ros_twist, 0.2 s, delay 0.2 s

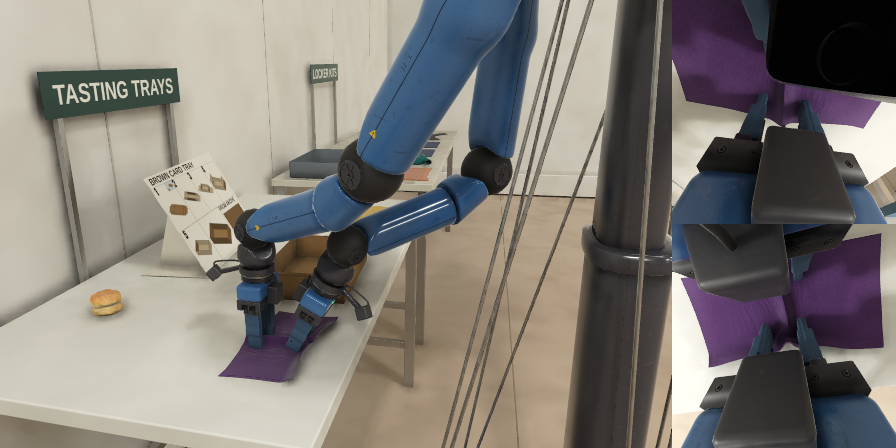R 434 0 18, 46 0 -89, -1 -100 0, 37. L 514 -1 14, 1 0 -100, 1 100 0, 46. Base. Camera 76 893 531, 28 -92 -28, -96 -29 -2

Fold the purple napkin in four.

right_twist: {linear: {x: 0.001, y: -0.002, z: 0.000}, angular: {x: 0.00, y: 0.00, z: 0.00}}
right_gripper: {position: 0.040}
left_twist: {linear: {x: -0.002, y: -0.001, z: 0.000}, angular: {x: 0.00, y: -0.01, z: 0.00}}
left_gripper: {position: 0.035}
cmd_vel: {linear: {x: 0.000, y: 0.000}, angular: {z: 0.00}}
